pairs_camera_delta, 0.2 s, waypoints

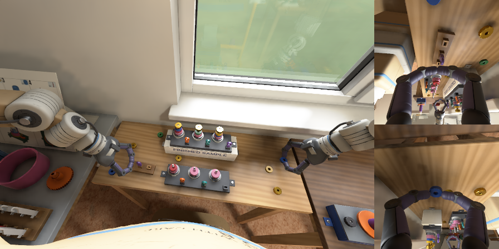R 375 142 588, -39 48 78, -22 78 -59, 20, tips 0 -20 130, 0 17 130. L -194 141 538, 40 55 73, -3 -79 61, 0, tips 0 8 130, 0 -5 131. Base. Camera 585, 0 -61 -79

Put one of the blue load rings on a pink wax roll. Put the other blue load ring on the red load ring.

R: position x=-7 y=-1 z=-2 grip=-15 thumb thumb_x=+0 thumb_y=+9 thumb_z=-5 index index_x=+0 index_y=-13 index_z=-7 | L: position x=-4 y=+1 z=+2 rotation rx=-0.1 ry=-0.6 rz=-0.8 thumb thumb_x=+0 thumb_y=+4 thumb_z=-1 index index_x=+0 index_y=-3 index_z=-1 | base forward=+0 left=+0 turn_left=+0.0
